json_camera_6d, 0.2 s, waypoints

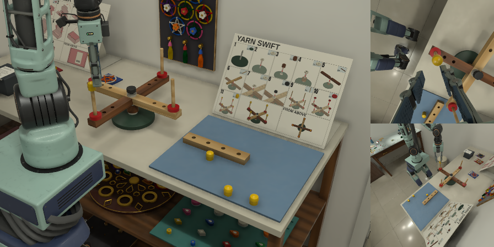R -264 -142 1301, 0 84 55, -15 -54 83, 39. Base. Camera 1610, 0 -84 -54
{"arm": {"position": [-0.264, -0.142, 1.301], "rotation": [-0.989, 0.084, -0.121, -0.147, -0.542, 0.828], "gripper": 0.039}, "base": [0.000, 0.000, 0.000]}

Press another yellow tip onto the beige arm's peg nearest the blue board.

{"arm": {"position": [-0.214, -0.117, 1.281], "rotation": [-0.989, 0.086, -0.120, -0.147, -0.541, 0.828], "gripper": 0.038}, "base": [0.000, 0.000, 0.000]}
